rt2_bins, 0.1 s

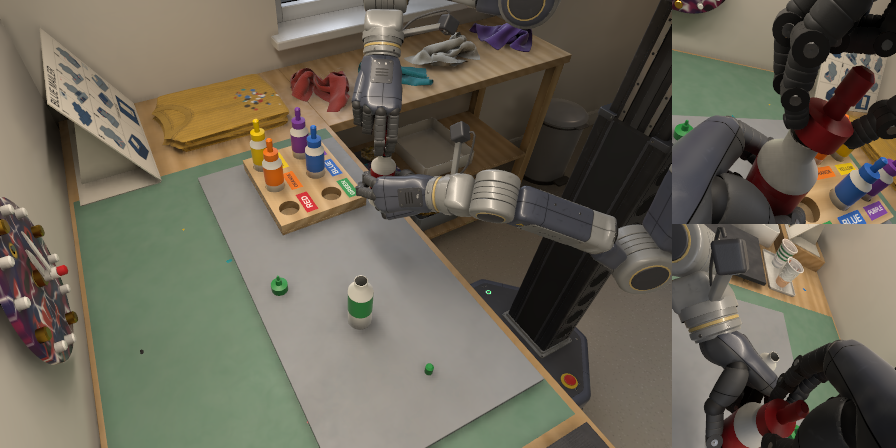R 449 -116 277, 3 1 -100, 54 84 3, 24, tips 15 28 124, 23 67 125, 6 66 125, -10 43 56, -22 42 50. L 446 -135 185, -15 -88 -45, -99 15 2, 16, tips 15 -29 123, 23 -57 124, 6 -64 125, -10 -44 56, -22 -42 51. Base. Camera 805 423 731, -31 -63 -71, -89 45 -1

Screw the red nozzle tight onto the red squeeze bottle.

0 129 128 128 128 128 164 231 128 128 128 128 128 128 128 128 128 128 128 128 128 128 128 126 128 128 128 127 105 252 127 130 129 129 127 128 128 127 128 128 128 128 128 128 128 128 128 128
